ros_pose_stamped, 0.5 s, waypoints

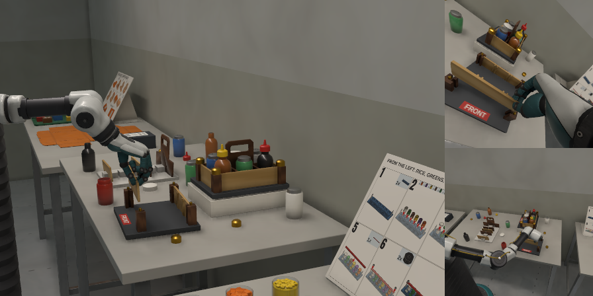R 450 -641 996, 6 6 -100, 100 -7 5, 0, tips 15 40 124, 23 55 126, 7 55 126, -10 40 63, -19 36 59. Base. Camera 120 -2156 1431, 35 91 -23, 93 -36 -2
pose: {position: {x: 0.4497, y: -0.6414, z: 0.9960}, orientation: {x: -0.729, y: -0.684, z: -0.041, w: 0.000}}
gripper: {position: 0.0000}
thumb: {thumb_x: 0.0148, thumb_y: 0.0403, thumb_z: 0.1245}
index: {index_x: 0.0232, index_y: 0.0549, index_z: 0.1256}
middle: {middle_x: 0.0069, middle_y: 0.0545, middle_z: 0.1256}
ring: {ring_x: -0.0095, ring_y: 0.0400, ring_z: 0.0630}
little: {little_x: -0.0193, little_y: 0.0356, little_z: 0.0592}
base: {forward: 0.0000, left: 0.0000, turn_left: 0.000}

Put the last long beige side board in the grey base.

pose: {position: {x: 0.4496, y: -0.6433, z: 0.9737}, orientation: {x: -0.721, y: -0.693, z: -0.031, w: 0.006}}
thumb: {thumb_x: 0.0177, thumb_y: 0.0623, thumb_z: 0.1152}
index: {index_x: 0.0213, index_y: 0.0449, index_z: 0.1215}
middle: {middle_x: 0.0056, middle_y: 0.0437, middle_z: 0.1204}
ring: {ring_x: -0.0097, ring_y: 0.0401, ring_z: 0.0630}
little: {little_x: -0.0188, little_y: 0.0357, little_z: 0.0597}
base: {forward: 0.0000, left: 0.0000, turn_left: -0.001}
